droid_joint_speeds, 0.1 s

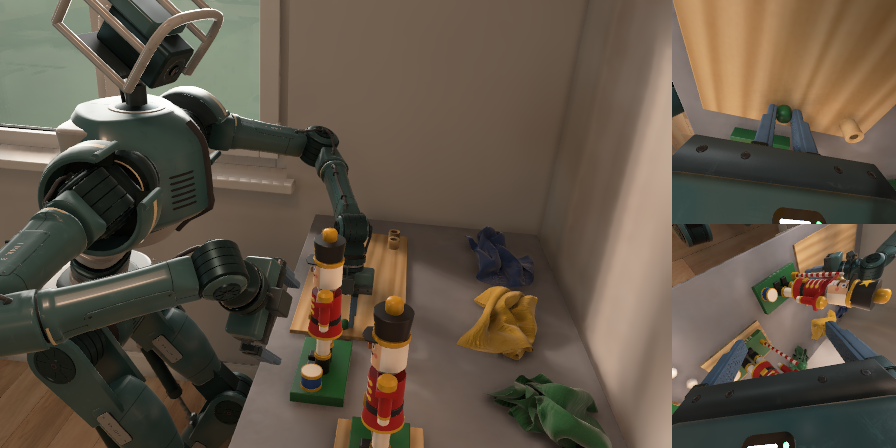R joints 132 100 -126 126 -63 66 -145, 356 -284 979, 26 63 -73, 10 73 67, 110. L joints 77 31 -102 99 80 -64 -21, 428 70 757, -1 -18 -98, 100 0 -1, 21. Torso joints 343. Base. Camera 500 -1062 1501, -8 91 -41, 99 11 5

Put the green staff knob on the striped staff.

[0.00, 0.01, 0.00, 0.01, 0.00, 0.01, 0.00, 0.00, 0.22, 0.09, 0.14, 0.24, 0.17, -0.24, 0.07, 0.88, 0.001, 0.000, 0.000, 0.00]
